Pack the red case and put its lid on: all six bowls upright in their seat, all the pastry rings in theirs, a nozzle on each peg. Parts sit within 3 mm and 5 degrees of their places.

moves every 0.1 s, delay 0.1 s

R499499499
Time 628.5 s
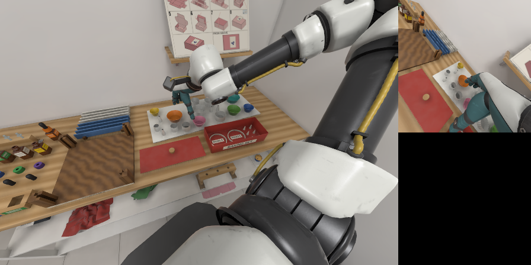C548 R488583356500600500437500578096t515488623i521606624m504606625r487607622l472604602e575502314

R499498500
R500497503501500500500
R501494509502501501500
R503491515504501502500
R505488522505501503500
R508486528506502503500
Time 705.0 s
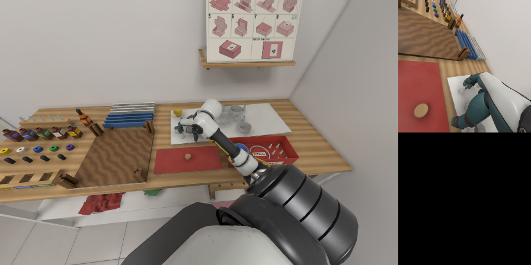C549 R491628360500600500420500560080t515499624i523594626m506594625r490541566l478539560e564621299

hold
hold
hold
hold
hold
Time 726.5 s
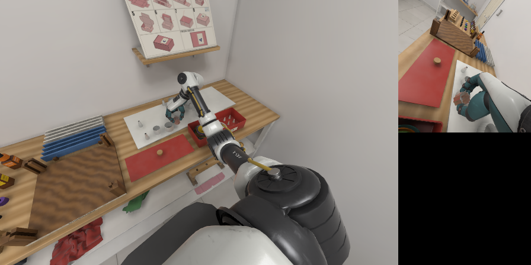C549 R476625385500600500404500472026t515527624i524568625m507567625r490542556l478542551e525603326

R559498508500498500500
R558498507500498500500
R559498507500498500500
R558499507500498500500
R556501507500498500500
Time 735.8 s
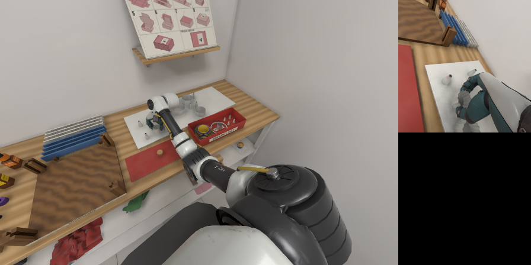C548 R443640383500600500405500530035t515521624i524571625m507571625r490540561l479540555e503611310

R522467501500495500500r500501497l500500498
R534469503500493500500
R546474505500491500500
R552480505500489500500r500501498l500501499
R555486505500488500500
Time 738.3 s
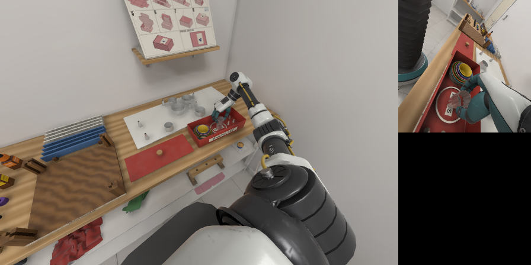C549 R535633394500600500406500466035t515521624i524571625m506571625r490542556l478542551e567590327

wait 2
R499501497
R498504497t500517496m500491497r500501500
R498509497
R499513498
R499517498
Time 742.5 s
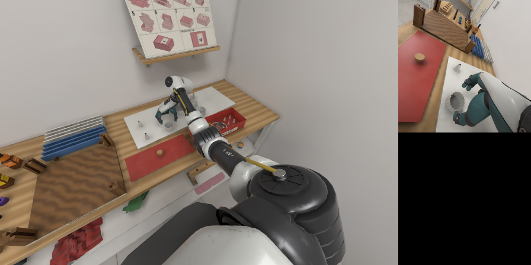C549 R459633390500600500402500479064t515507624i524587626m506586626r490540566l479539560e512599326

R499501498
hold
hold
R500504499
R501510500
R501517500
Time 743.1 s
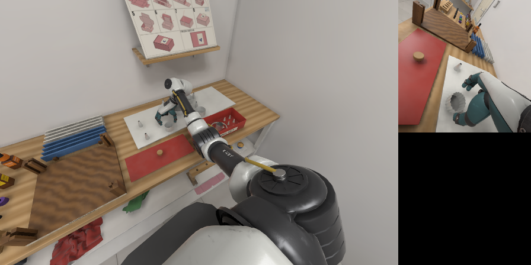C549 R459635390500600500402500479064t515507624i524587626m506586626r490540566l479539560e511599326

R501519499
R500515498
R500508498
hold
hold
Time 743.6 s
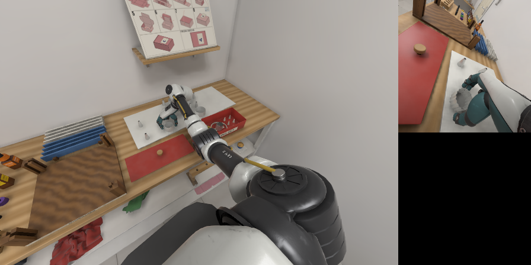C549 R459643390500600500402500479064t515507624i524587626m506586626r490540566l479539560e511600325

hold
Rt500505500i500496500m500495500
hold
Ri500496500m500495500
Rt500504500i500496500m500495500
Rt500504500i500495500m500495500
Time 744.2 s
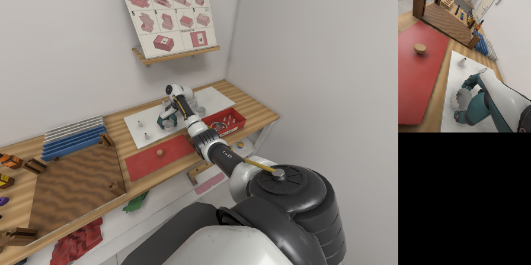C549 R459643390500600500402500479055t515512624i524583626m506581626r490540566l479539560e511600325

Rt500504500i500495500m500494500
Rt500504500i500495500m500494500
Rt500499500i500494500m500500499
Ri500499500m500499500
Rt500508499i499497499m500496499r500500499l500500499
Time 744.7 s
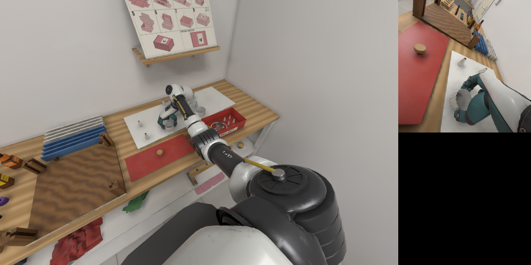C549 R459643390500600500402500479049t515512625i524576626m506577625r490540566l479539560e511600325

Rt501516498i499495499m500492498r500500497l500500497
Rt501520497i499492498m500491497l501500497
Ri499492499r500500497
R500492499t501519497i499491499m500490498r500500497l501501498
R502484499l501500498
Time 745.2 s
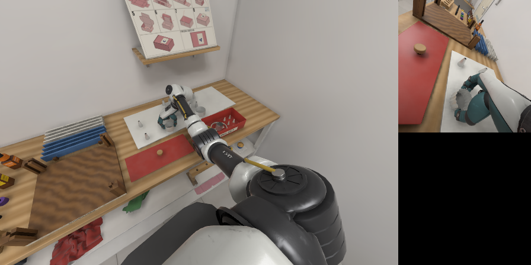C549 R459643390500600500402500479046t515515624i524576625m506575625r490540563l479539557e511600325

R506474499r500500497l500500498
R514468499r500500497l500500498
R526466499500499500500
R539467500500498500500r500501497l500501498
R550473501500497500500
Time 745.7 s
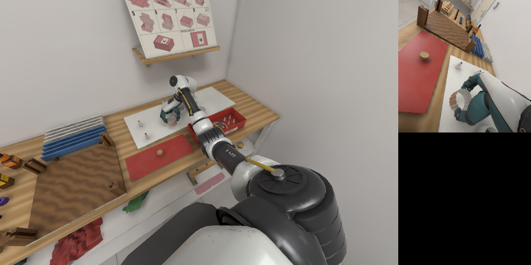C549 R467630390500600500402500478046t515515624i524576626m507575626r490540559l479540554e516600327

R556480502500497500500
R559487502499497500500r500501499l500501499
R559492501499497500500
R559496501500496500500
R559499501500496500500r499501499l500501499
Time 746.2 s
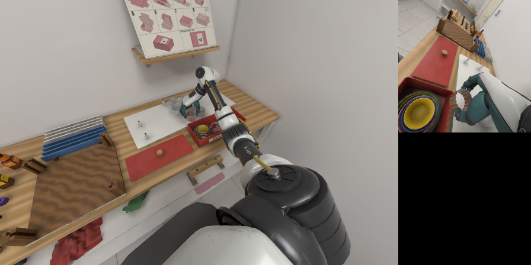C549 R495623392500600500404500473046t515514624i524576626m507575626r490542557l478541552e539598330

R559500502500497500500
R558503502500498500500
R552505501500498500500
R544507500500498500500
R535509500500498500500
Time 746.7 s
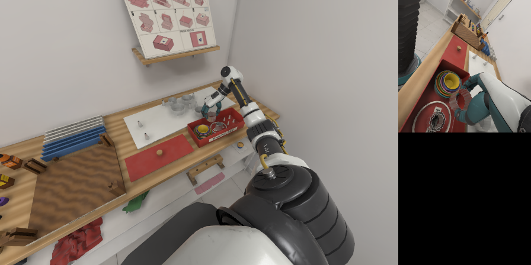C549 R523625394499600500405500468046t515514624i524576626m507575626r490542556l478542551e561592329

R527510500500498500500
R519511499
R512511499500499499500
R507510499
R503508498
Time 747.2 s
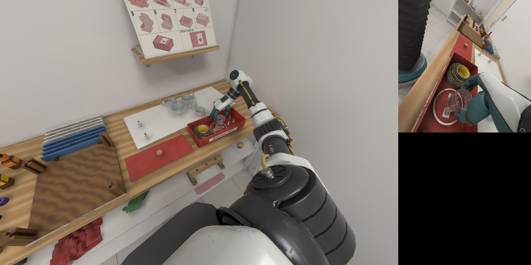C549 R534631394499600500406500466046t515514624i524576626m507575626r490542556l478542551e567590328

R501504498
hold
hold
hold
R498500498
R498503497
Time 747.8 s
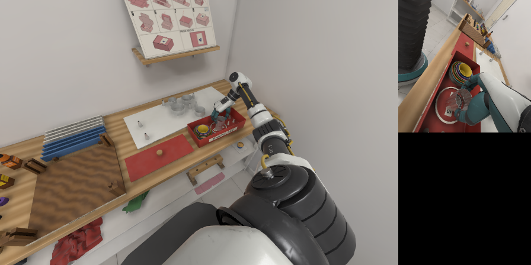C549 R535633394500600500406500466046t515514624i524576626m507575626r490542556l478542551e567590328

R498509497
R499513498
R500517498
R500518498
R500514498
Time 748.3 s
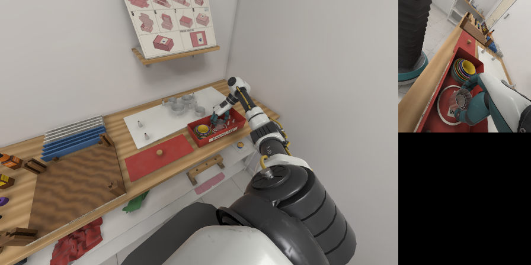C549 R534640394500600500406500466046t515514624i524576626m507575626r490542556l478542551e565593327

R499508498
R500502499
hold
R500498498
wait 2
R500498498t500510499i500496499m500495499
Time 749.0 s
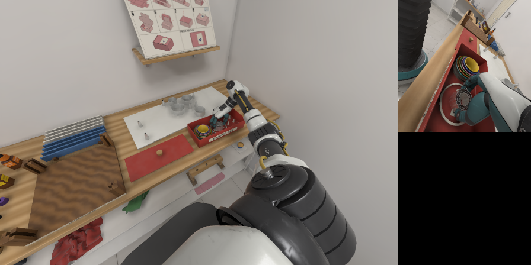C549 R534644394500600500406500466046t515514624i524576626m507575626r490542556l478542551e564594327

R500499498t500501500i500499500m500499500
Rt500498500i500502500m500502500
Rt500496500i500504500m500504500
R499496498t500495500i500508500m500508500r500499502l500499501
R499493498r501497503l501498504
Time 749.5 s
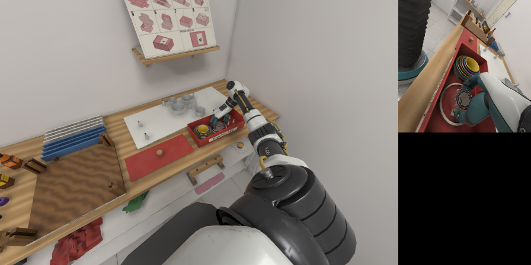C549 R534644394500600500406500466052t515511624i524579626m507578626r490542556l478542551e564594327

R500489498t500499500i500503500r500499506l500499503
R500485498t500501500r500499504l501498505
R499478498r500500503l500500503
R497471497t500501500r500500502l500500503
R492466494500500501500r500500502l500500502
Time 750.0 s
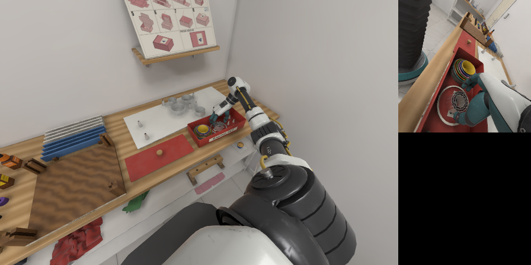C549 R534637394500600500406500466059t515510624i524583626m507584626r490540562l478540557e565593327

R488466490r500500502
R483475487r500500502
R481486486r500500502l501500501
R480495487r500500502
R483499489m500499500
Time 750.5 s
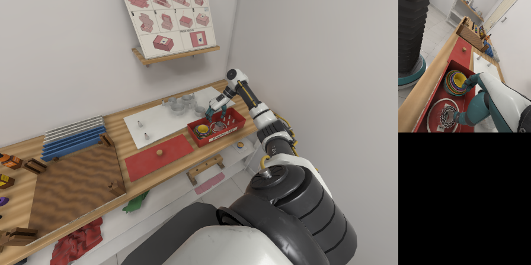C549 R526626389499600500406500465059t515510624i524583626m507584626r490540565l478540559e570590326

R487503490l500499501
R490504492
R494503495
hold
hold
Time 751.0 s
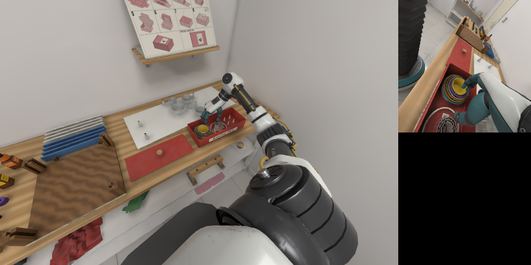C549 R521628386499600500406499466059t515510624i524583626m507583626r490540566l478539560e571592324

hold
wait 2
B499496504
B499490511
B498484518
B497478525
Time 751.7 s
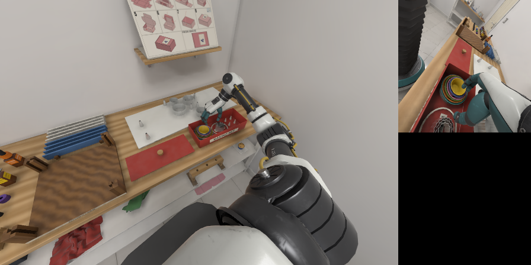C548 R522628387499600500406499466059t515510624i524583626m507583626r490540566l478539560e572592324

B496471532
B495465538
B495462542
B495460545
B495457548
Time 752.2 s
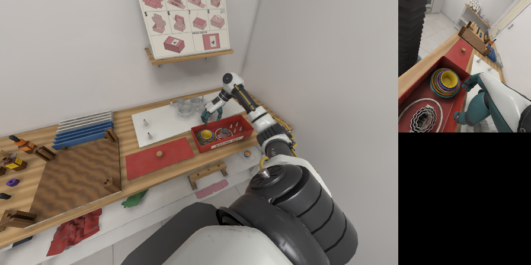C548 R522628386499600500406499466059t515510624i524583626m507583626r490540566l478539560e570592323

B495456549
B495456549
B495457548
B495459546
B495462542
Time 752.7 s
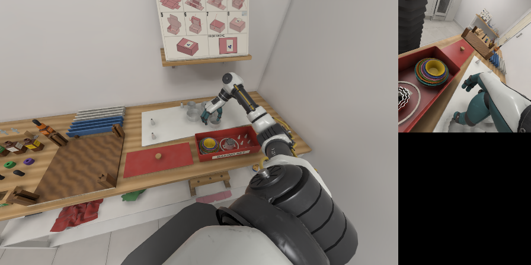C549 R521628386499600500406499466059t515510624i524583626m507583626r490540566l478539560e570592322

B496467537
B496472531
B497478525
B498484518
B499490511
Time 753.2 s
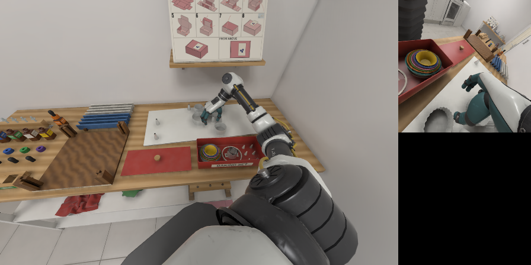C549 R521628386499600500406499466059t515510624i524583626m507583626r490540566l478539560e570592323

hold
hold
hold
hold
hold
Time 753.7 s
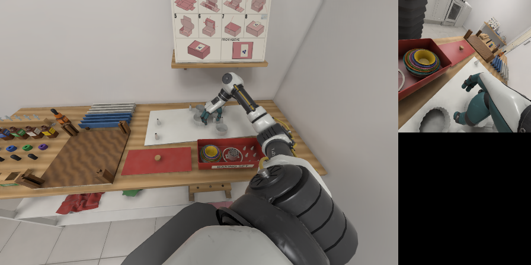C548 R521628386499600500406499466059t515510624i524583626m507583626r490540566l478539560e571593325

hold
hold
hold
R498498503500504500500t500498500i500502500m500503500
R497498508500508500500t500493500i500508500m500508500
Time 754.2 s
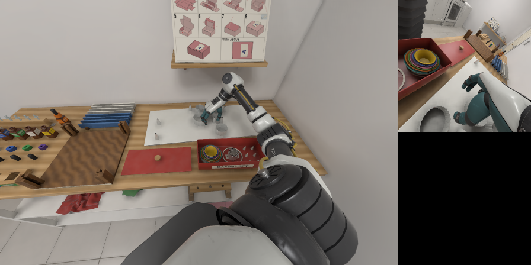C549 R521628386499600500406499466059t515510624i524583626m507583626r490540566l478539560e571592324

R494498514502514500500t500493500
R492498519503519500500
R491499525504525501500
R489498530506529502500
R488499533507532502500
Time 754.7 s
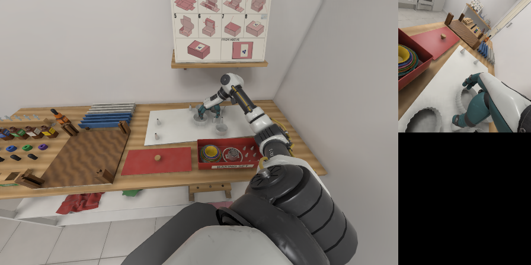C549 R518628396499600504400499497073t515503624i524591626m507591626r490540566l478539560e569594325

R487498534506532502500
R489499528505527503500
R491501522503521502500
R491502523502523502500
R489502529501527503500
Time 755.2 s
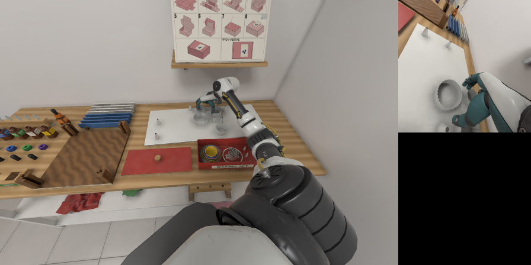C549 R513629412499599511410494542073t515503624i524591626m507591626r490540566l478539560e563599324

R488502532499530503500
R488503533498531503500
R489504529497527502500
R491504524497523501500
R493504518497517500500
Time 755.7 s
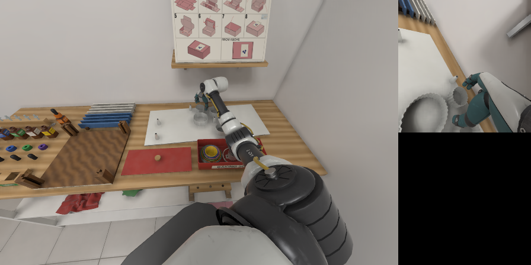C549 R507631427499600508441493580073t515503624i524591626m507591626r490540566l478539560e543601328

R495505514497514500500
R497507510496510499500
R497507506495507499500
R498504502
hold
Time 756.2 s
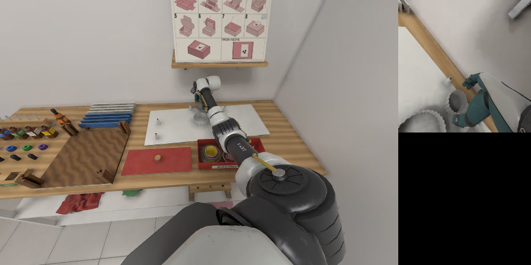C549 R505635433500600500457500590073t515503624i524591626m507591626r490540566l478539560e529594333

R500498498500500500500
hold
hold
R501502497
R502507497
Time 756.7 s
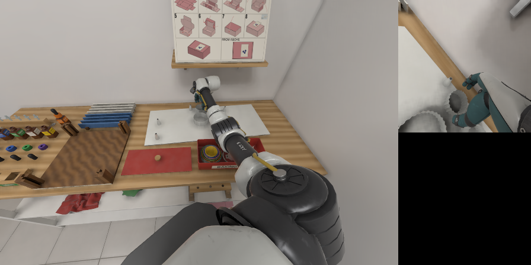C549 R505635434500600500458500591073t515503624i524591626m507591626r490540566l478539560e528593333

R502512497
R501514498
R499511498
R499506498
hold
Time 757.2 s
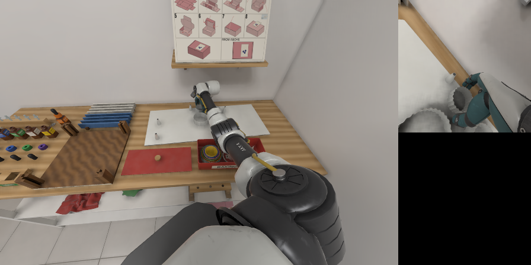C549 R506642433500600500458500591073t515503624i524591626m507591626r490540566l478539560e528594332

hold
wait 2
Rt500505500i500496500m500495500
hold
Rt500505500i500496500
Rt500505500i500496500m500495500
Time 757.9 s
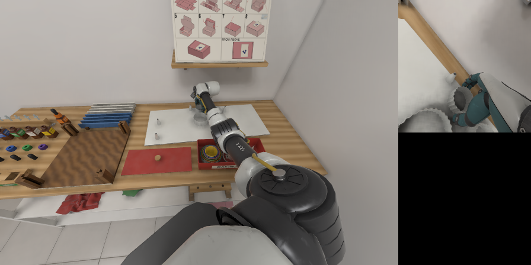C549 R506642433500600500458500591067t515506624i524588626m507587626r490540566l478539560e528594332

Rt500504500i500496500m500495500
Rt500504500i500496500m500495500
Rt500499500i500495500m500499500
hold
Rt500505500i499499500m500497499
Rt501513499i499497499m500494498r500500498l501501498
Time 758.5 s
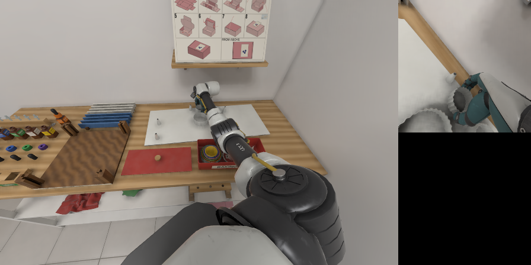C549 R506642433500600500458500591059t515508624i524582626m507583626r490540566l478539560e528594332

Rt501520498i499494499m500491498r500500497
Ri500493499l501500497
R500497498t500519498i500491500m500490499r500500497l500500497
R500492497503500500500r500500497
R500486497505500500500r500500497l500500498
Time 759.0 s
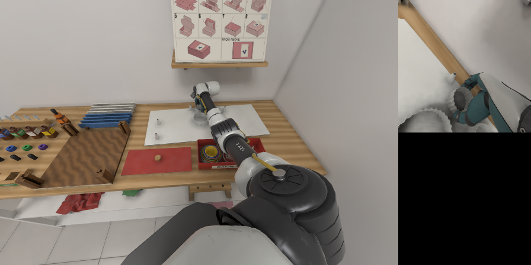C549 R506642433500600500458500591056t515511624i524583625m507582625r490540563l479539557e528594332

R501478495508501500500i499491499m499489498r500500497l501501498
R501471493510500501500
R501467487509500501500t502519498r500501497l500501498
R501467482505500501500
R501476478500500500500m500490498l500500498
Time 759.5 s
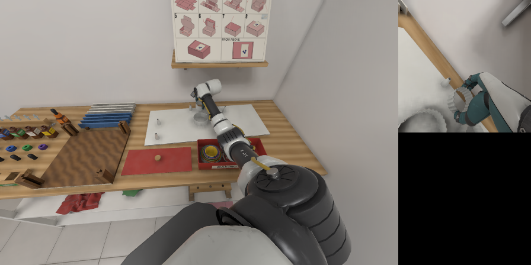C549 R506632431499599513458488590056t515511624i524582625m506581626r490540559l479541553e536603327

R501487477496500500500
R501496479493500500500t501519498r500501499l500501498
R502499482491500499500
R501502485491500499500
R500503488493500499500t500519498r499501499
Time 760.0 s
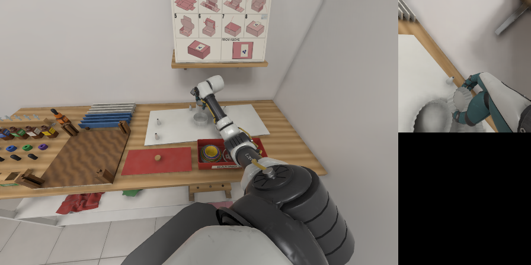C549 R507626421500600506458494591056t516511624i524582625m506581626r490541557l478542551e542605325

R500502492
R500500496
hold
hold
B499498499
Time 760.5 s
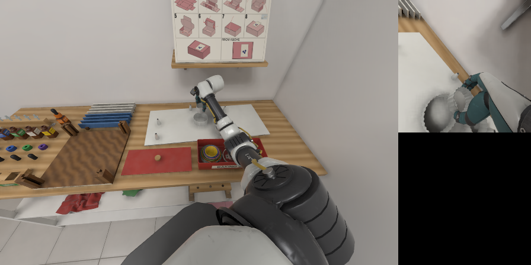C549 R507628418501600500458500591056t515511624i524582625m506581626r490542556l478542551e542605325

B496493497
B492487494
B488480491
R503498499500500501500 B484473488
B481469485
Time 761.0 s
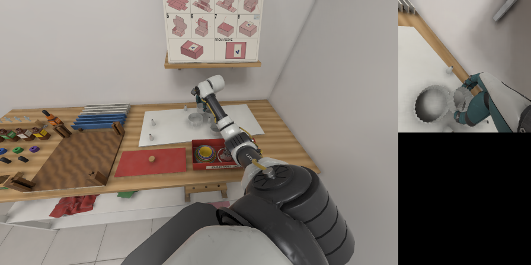C548 R508628418501600500458500591056t515511624i524582625m506581626r490542556l478542551e542605325

B480466484
B479465484
B479465484
B480468485
B482471486
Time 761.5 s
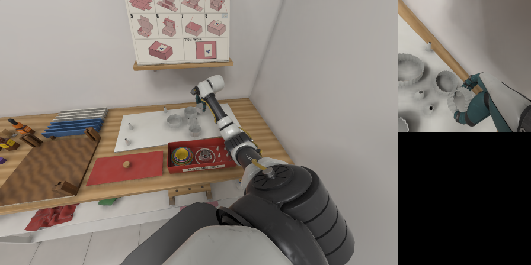C549 R507628418500600500458500591056t515511624i524582625m506581626r490542556l478542551e539605325

B485476488
B489482491
R498498498 B494488495
hold
hold
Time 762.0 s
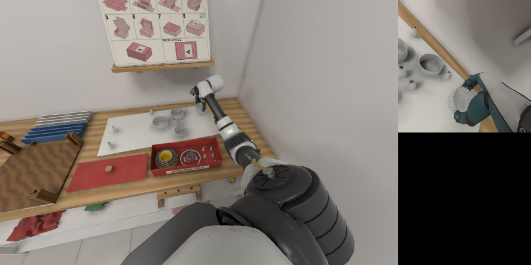C549 R506628418500600500458500591056t515511624i524582625m506581626r490542556l478542551e540605325

hold
hold
hold
hold
hold
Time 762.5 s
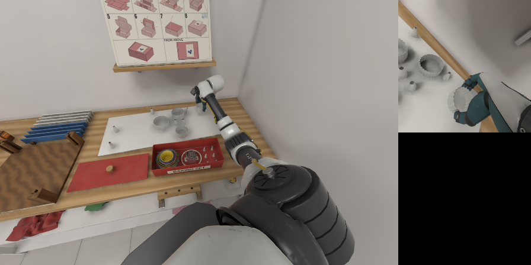C549 R507628418500600500458500591056t515511624i524582625m506581626r490542556l478542551e543605325

hold
hold
hold
hold
R499495494500497500500
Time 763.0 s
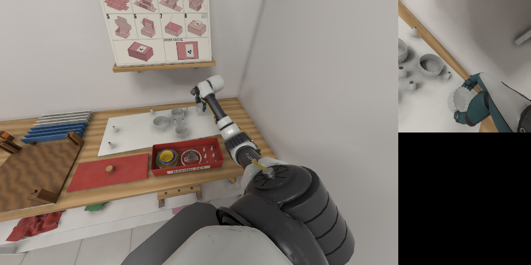C549 R507628418500600500458500591056t515511624i524582625m506581626r490542556l478542551e543605325

R499491488500493500500
R497490479500487500500
R496491471500482500500
R493493461500476500500
R492494454500471500500
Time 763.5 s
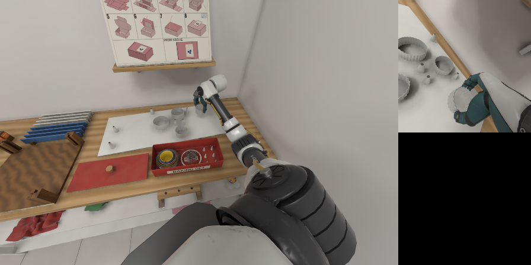C549 R506625409500600500441500581056t515511624i524582625m506581626r490542556l478542551e549606323

R491495448500466500500
R491496445500464500500
R491497444499464500500
R490498444499464500500
R490498445499464501500
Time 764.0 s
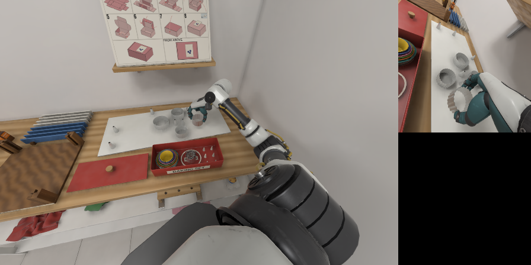C548 R501624384501600501406500534056t515511624i524582625m506581626r490542556l478542551e569602318

R490498445499463501500
R490498444499463500500
R490498445500464500500
R491498450500467500500
R492499455499470500500
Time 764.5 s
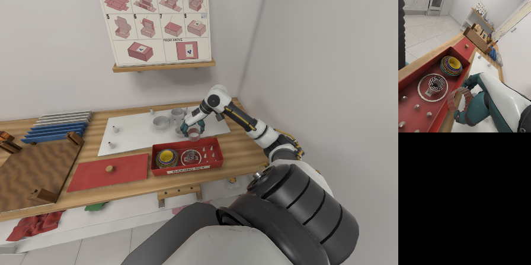C548 R497624357500600502404501473056t515511624i524582625m506581626r490542556l478542551e577598316

R493500463499475500500
R494502470499480500500
R495506478500486500500t502519498i498492500m501490498r500501500
R496510483500490500500
R498512489500493500500
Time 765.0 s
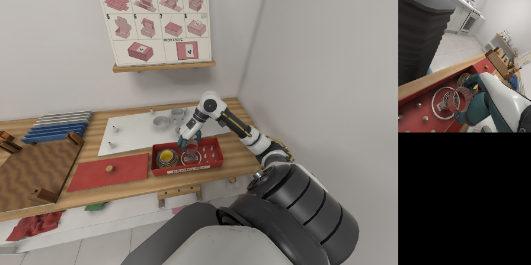C548 R494626341499600502419500441056t515511624i524582625m506581626r490542556l478542551e572605314

R499513493499496500500
R499511496499498500500
R499509498
R499504499
R499501499
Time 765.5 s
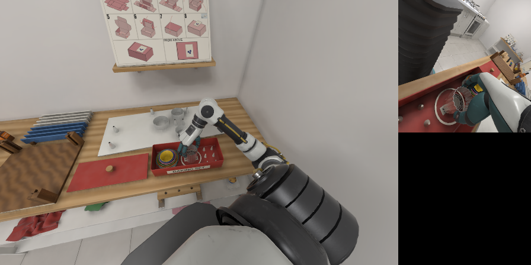C548 R494632339499600500423500436056t516511624i523582626m507581626r490543556l478542551e569611310

hold
hold
hold
Rt500519498
R499499500
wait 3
R498501500
R498504501500500499500
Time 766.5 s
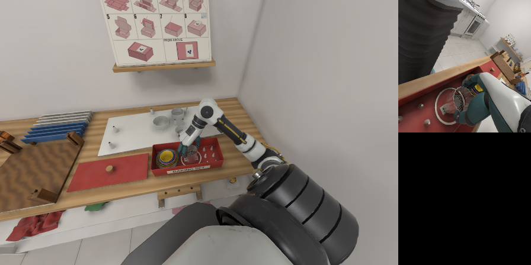C548 R494632339499600501423500437056t515511624i523582626m507581626r490543556l478542551e568611310

R498509501
R499514500
R500519499
R500519499
R499515499
